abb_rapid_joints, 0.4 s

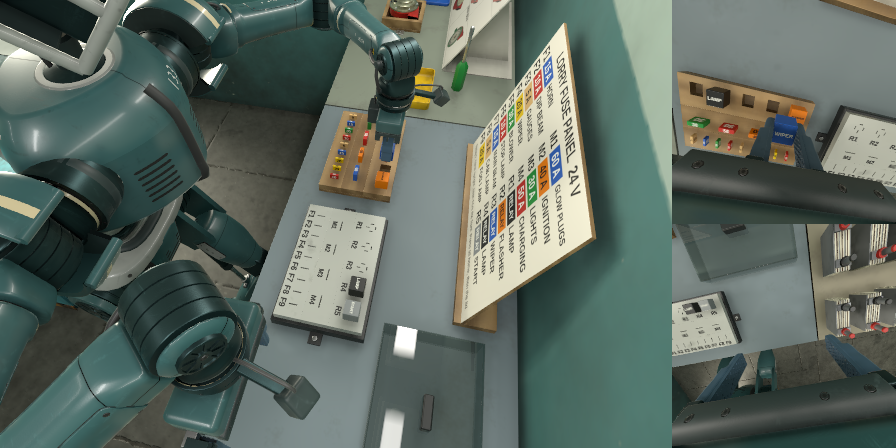R joints 107 73 -77 119 -71 112 -129, 342 -317 251, 0 0 -100, 0 -100 0, 110. L joints 79 51 -74 108 -94 99 -125, 440 223 105, -1 0 -100, -2 -100 0, 27. Torso joints 368. Base. Camera 473 -401 726, -13 55 -82, 98 21 -2
T_ROB_R: MoveAbsJ [106.7,72.9,-77.0,119.5,-70.5,112.2,-129.1], vmax, fine, tool0;
T_ROB_R: g_MoveTo 110.0;
T_ROB_L: MoveAbsJ [78.8,50.8,-74.0,107.9,-94.1,99.4,-125.1], vmax, fine, tool0;
T_ROB_L: g_MoveTo 26.6;
Set_torso [367.5];
Set_base [0.0,0.0,0.0];

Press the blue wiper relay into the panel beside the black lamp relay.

T_ROB_R: MoveAbsJ [106.7,72.9,-77.0,119.5,-70.5,112.1,-129.1], vmax, fine, tool0;
T_ROB_L: MoveAbsJ [79.7,35.1,-75.5,105.4,-95.6,100.2,-112.2], vmax, fine, tool0;
T_ROB_L: g_MoveTo 0.0;
Set_base [-0.1,0.1,0.0];
